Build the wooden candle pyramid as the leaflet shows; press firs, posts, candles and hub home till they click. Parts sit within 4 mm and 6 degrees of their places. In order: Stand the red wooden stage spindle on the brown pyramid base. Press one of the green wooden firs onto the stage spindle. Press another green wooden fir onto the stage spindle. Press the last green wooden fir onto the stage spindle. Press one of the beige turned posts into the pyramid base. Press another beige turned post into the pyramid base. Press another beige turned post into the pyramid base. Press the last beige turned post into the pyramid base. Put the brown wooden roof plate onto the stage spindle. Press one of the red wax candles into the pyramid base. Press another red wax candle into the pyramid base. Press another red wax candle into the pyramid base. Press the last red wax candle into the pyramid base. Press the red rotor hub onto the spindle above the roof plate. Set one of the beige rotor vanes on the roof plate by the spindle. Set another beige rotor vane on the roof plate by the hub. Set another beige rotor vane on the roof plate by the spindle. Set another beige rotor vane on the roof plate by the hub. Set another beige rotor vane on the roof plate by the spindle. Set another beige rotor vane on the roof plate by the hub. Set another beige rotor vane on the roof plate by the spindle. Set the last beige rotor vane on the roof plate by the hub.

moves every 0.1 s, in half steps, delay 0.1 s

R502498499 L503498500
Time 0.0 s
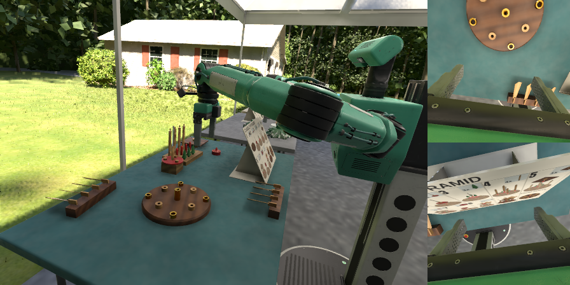C518 R582561571500600500538500593110e653519628 L499557437500600500538500593110e550514360

R503494500 L503494500
R503486500e497488500 L502484499e498488504
R503474500e497474500 L502472499e498472504
R502460499e497464500 L503460500e498462504
R502452499e496460498 L503452500e496462505
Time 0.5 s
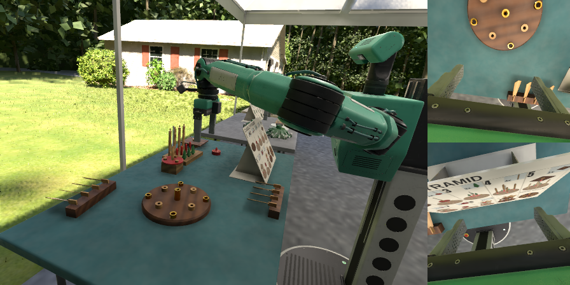C518 R582556571500600500538500593110e653516628 L499553437500600500538500593110e550511360

R503454500e497462500 L503454500e496462505
R503458500e497462500 L502460499e498462504
R502464499e497466500 L502464499e498464504
R502464499e497468500 L502462499e498466504
R503468500e497470500 L503466500e497470502
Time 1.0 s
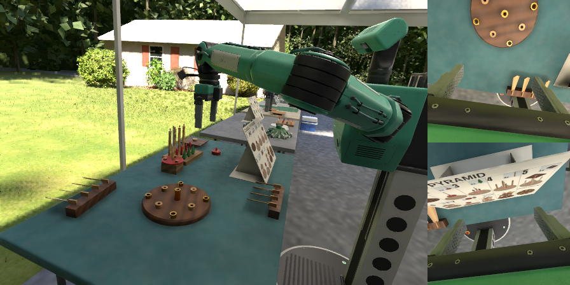C518 R582545571500600500538500593110e653506628 L499542437500600500538500593110e550501360

R503464500e497466500 L503462500e497466502
R502460499e497462500 L503460498e498462504
R502464499e497464500 L503464498e498464504
R502466499e497468500 L503468500e497466502
R503462500e497464500 L501462502e496464505
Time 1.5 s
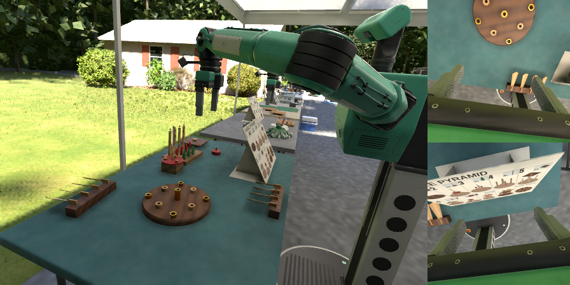C518 R582536571500600500538500593110e653496628 L499532437500600500538500593110e550491360

R503464500e497464500 L503462500e496464505
R504464499e497466500 L504462499e497464502
R503458498e497462500 L502458499e498460504
R502462499e497464500 L502462499e498464504
R503470500e497468500 L503468500e497468502
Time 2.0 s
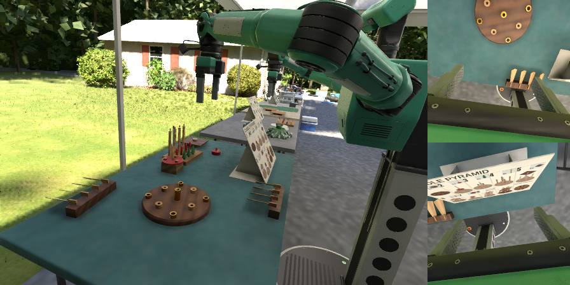C518 R582525571500600500538500593110e653486628 L499522437500600500538500593110e550481360

R503480500e498474501 L503480500e497472502
hold
hold
hold
hold
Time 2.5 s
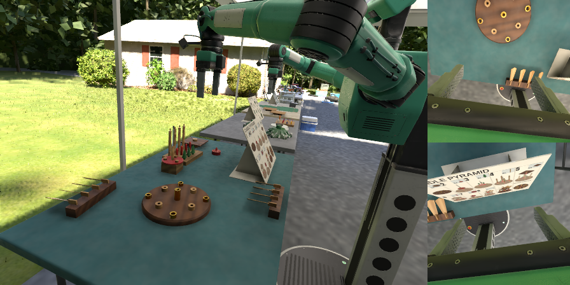C518 R582522571500600500538500593110e653481628 L499519437501600500537500593110e550476360

hold
B501501502
B507504510
B516510523
B525517537
B533523549
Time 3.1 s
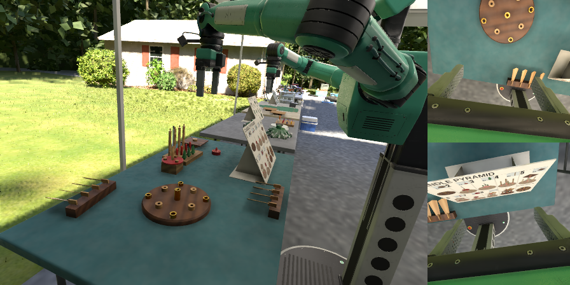C518 R577522568500600499534501594110e644481627 L498518431500600499534501594110e550476355

B539528559
B544532567
B547535573
B548536574
B546534571
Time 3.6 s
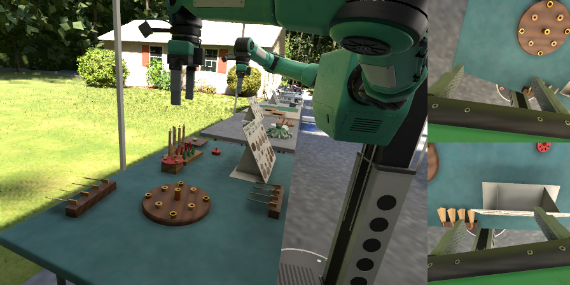C518 R529522536500600499512501599110e583481609 L484519384500600500512500599110e554476323

B544532567
R506496501 B539528559
B532522549
B523516537
B514510522
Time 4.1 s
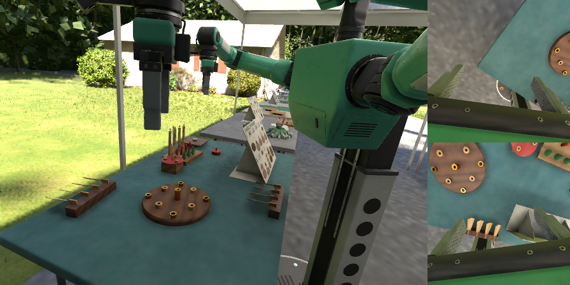C518 R491522492501600500489500599110e527481577 L482520334501600500489500599110e565476291

hold
hold
hold
L500498500
hold
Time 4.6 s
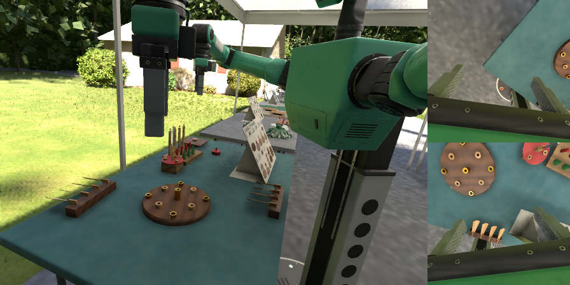C518 R487522485500600500485500599110e519481571 L484518327500600500485500599110e568475287

hold
hold
hold
hold
hold
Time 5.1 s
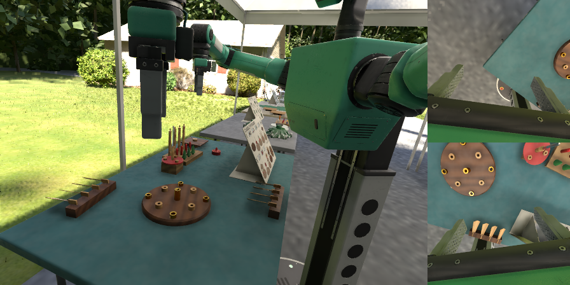C518 R487522485500600500485500599110e518481570 L484519327501600500485500599110e567476287

R488510518500492500460
R473524539500480500460
R460536561500460500460
R452544574500444500460
R447548577498440501473
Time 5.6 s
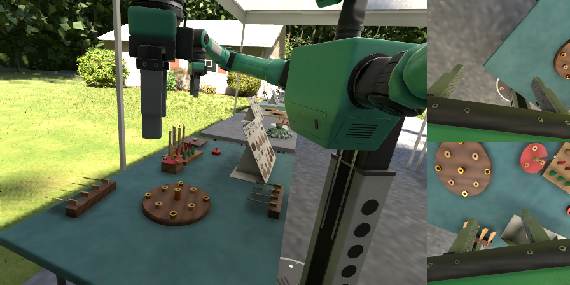C518 R481527492501600500469500595061e522485574 L483519327501600500485500599110e567476287

R444550577500438503500
R444550577501440502500e519520516
R445554574501440502500e518514514
R449560570501438502500
R453566565501440502500
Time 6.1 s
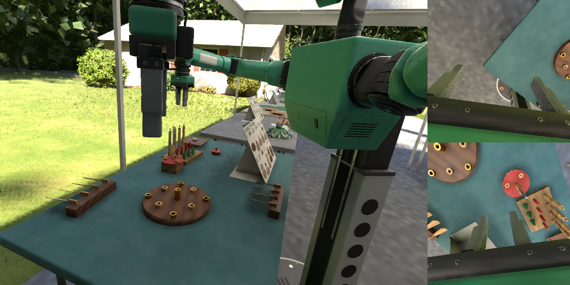C518 R466541513501600500422501563034e529492581 L484519327500600500485500599110e567475287

R464568550498450501500
R479568532498464501500
R490558514501482502500
R500544503501494502500
R503522498
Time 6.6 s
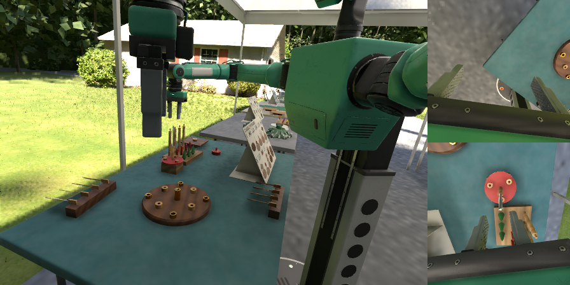C518 R457560525501600500404501528034e530498582 L483519327501600500485500599110e567476287

R503506500
hold
hold
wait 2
R503496498
hold
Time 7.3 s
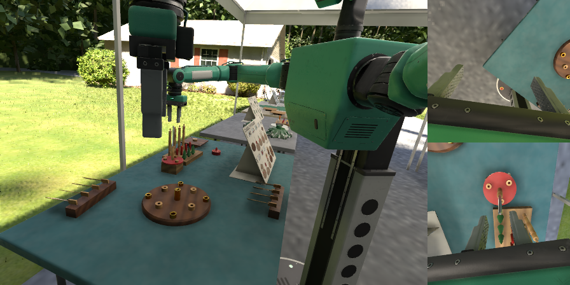C518 R457563525500600500404500528034e530499582 L483519327501600500485500599110e567476287

hold
hold
R501512502
R500528503500502500500
R500538503e491504494
R500540500501502502500
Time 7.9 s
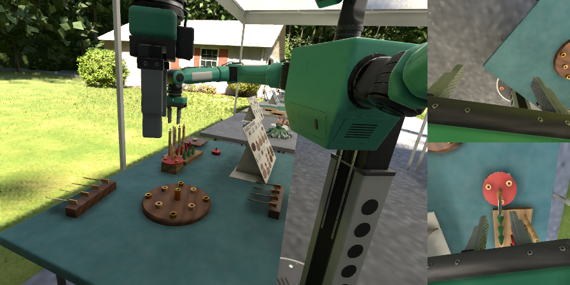C518 R457566525500600500404500528034e530500582 L484519327501600500485500599110e567476287

R502544499
R503550500
R503546500
R503540500
R503532500
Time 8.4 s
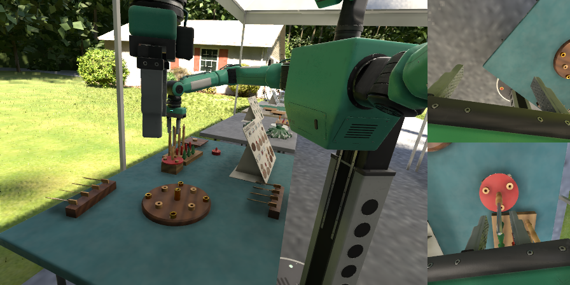C518 R457578526500600500404500529034e529503581 L483519327501600500485500599110e567476287

R503524500
R502512499
hold
hold
R503496500500500500465
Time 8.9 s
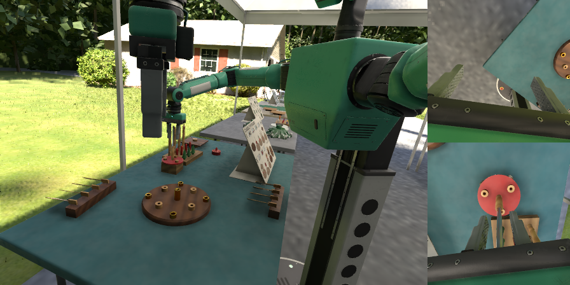C518 R457584526500600500404500529034e528504580 L483519327501600500485500599110e567476287

hold
hold
R502498499
hold
hold
hold
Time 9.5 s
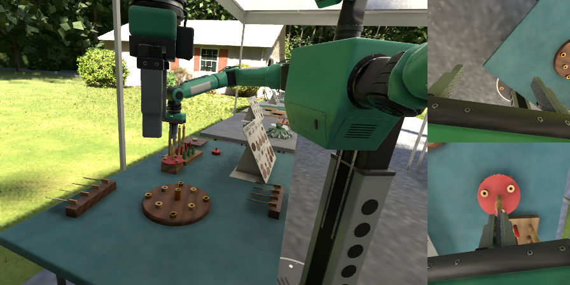C518 R457584526500600500404500529007e528504580 L483519327501600500485500599110e567476287

R503478500
R503456500
R502444499
R501440502
R502440499e501482502
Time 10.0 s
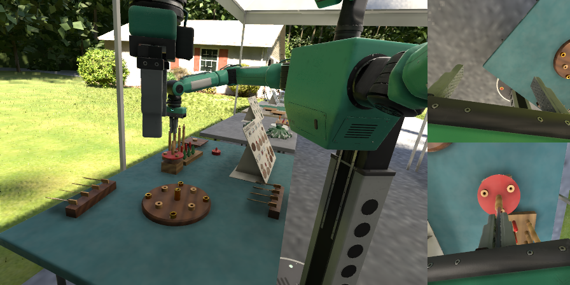C518 R457575526500600500404500529007e529503581 L484519327501600500485500599110e567476287

R504446492e497478500
R510458469
R514472444500498500500
R519478420500496500500
R524480407500496500500
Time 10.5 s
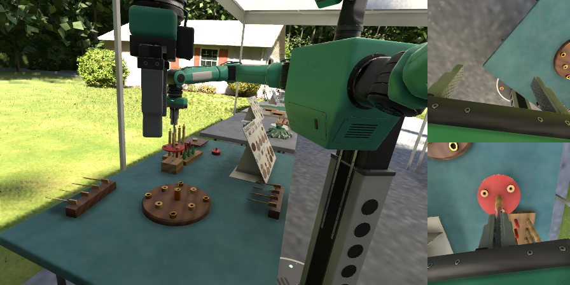C518 R459564517500600500404500528007e527499580 L484519327501600500485500599110e567476287

R526482403500494500500
R525482401500492500500e449494456
R524484402499492498500e446492452
R525484404497488500500e449492446
R525486404498476501500
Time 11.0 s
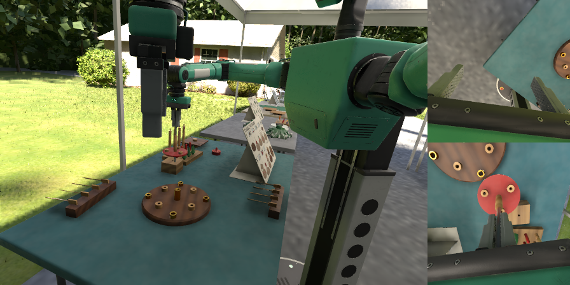C518 R465560490500600500402500522007e515497569 L483519327501600500485500599110e567475287

R526488403500466500500
R526492403500472500500
R528498404498482501500
R529502403498490501500e453502428
R528506409e457502425
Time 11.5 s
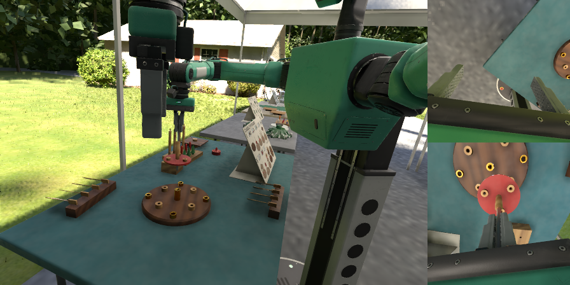C518 R472558463500600500400500500007e502497553 L483519327501600500485500599110e567475287

R524510424500498500500e465504434
R520516442e476508449
R512520469
R506526491
R504518502
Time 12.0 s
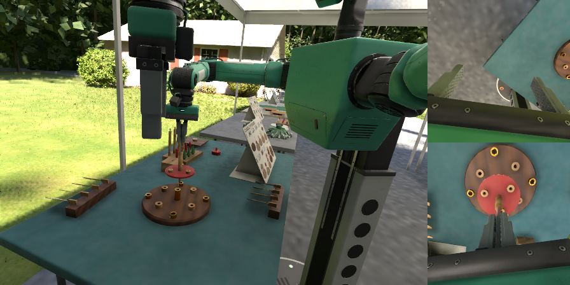C518 R476563447500600500400500498007e494498537 L483519326501600500485500599110e567476287

hold
hold
R501498502
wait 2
R502498503
R501498504
hold
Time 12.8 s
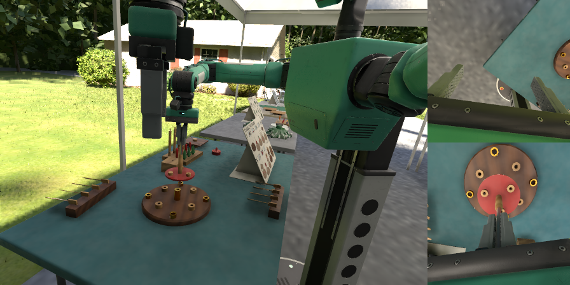C518 R476565447500600500400500498007e494500537 L484519327501600500485500599110e567476287

R502498503
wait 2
R497506502
R494514502
R494516502
R497514502500498500500
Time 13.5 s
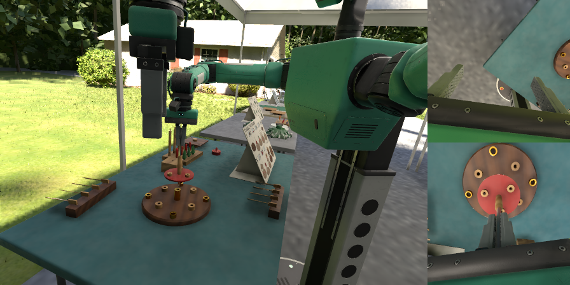C518 R475567448500600500400500498007e495501537 L484519327501600500485500599110e567476287

R498512501
R501510502500500500500
R501510502
R501510502
hold
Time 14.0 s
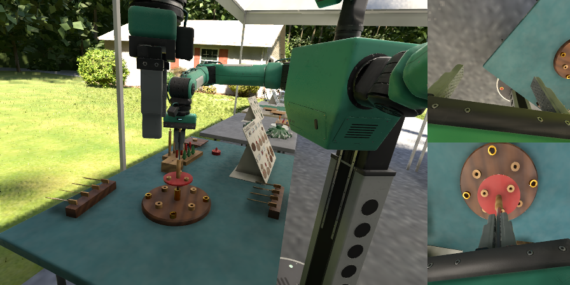C518 R474571448500600501400500498007e494503537 L484519327501600500485500599110e567476287

hold
hold
R504514502
R501530502
R501534502
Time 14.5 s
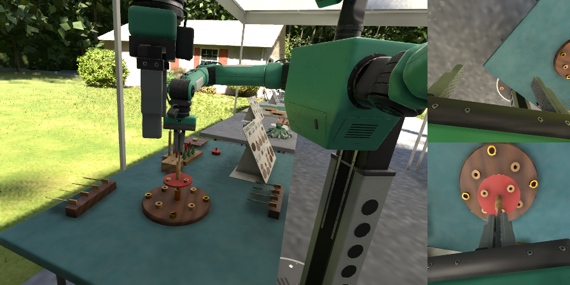C518 R474573448500600501400500498007e494504537 L484519327500600500485500599110e567476287

R501528502
R504522502
R504514502
R501506502
hold
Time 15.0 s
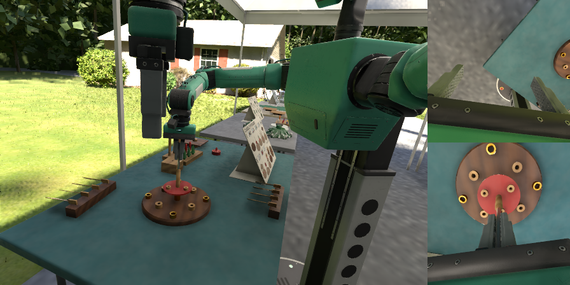C518 R474580448500600501400500498007e495508536 L483519327501600500485500599110e567476287

hold
hold
R501502502500500500519
hold
hold
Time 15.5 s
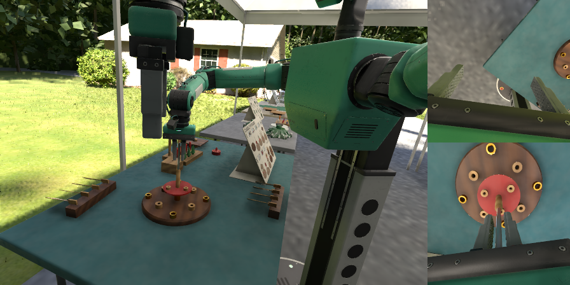C518 R474581448500600501400500498026e494508536 L484519327501600500485500599110e567476287

hold
R504484502
R504464502e498478501
R501446502e497468500
R501436502
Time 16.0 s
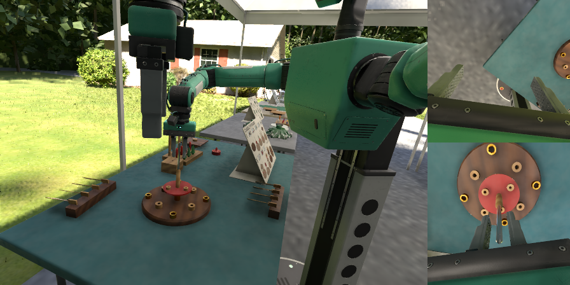C518 R474576448500600501400500498026e494506536 L483519327501600500485500599110e567475287

R501434502500500500514
R502436503
R500454517497510500500
R499480540496526501500
R495500565494544502500
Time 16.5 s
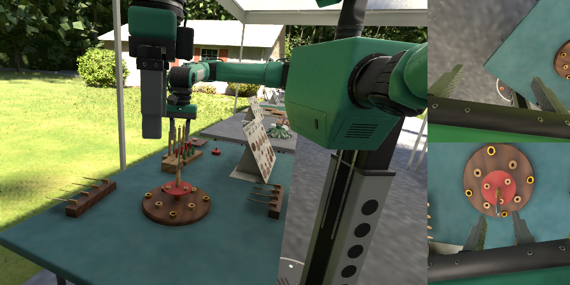C518 R474561450500600499400500503040e495499539 L484519326501600500485500599110e567475287

R494512585491556501500e544504582
R494520598491564501500
R493524601492566503500
R493526601492566506500
R492528602492564506500
